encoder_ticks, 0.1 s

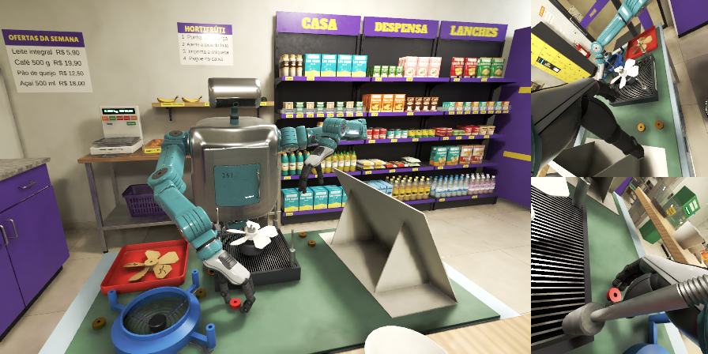R joints 85 7 -66 35 81 -54 -32, 708 -73 805, 0 0 -100, 64 76 0, 32, tips 15 22 124, 24 69 125, 6 70 125. L joints 136 78 -109 130 107 -59 -4, 418 235 995, 0 0 -100, -57 82 0, 96, tips 15 12 123, 24 -106 124, 6 -106 126. Torso joints 211. Base. Camera 1263 -117 1291, -94 20 -28, 21 98 -1
3010,2132,1301,2443,2966,1428,1684,32,15,22,124,24,69,125,6,70,125,3593,2931,813,3524,3265,1373,1998,96,15,12,123,24,-106,124,6,-106,126,211,0,0,2048

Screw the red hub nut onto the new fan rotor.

3009,2131,1301,2443,2965,1430,1683,26,15,25,124,24,64,125,6,66,125,3593,2931,813,3524,3265,1373,1997,96,15,12,123,24,-106,125,6,-107,126,211,0,0,2048
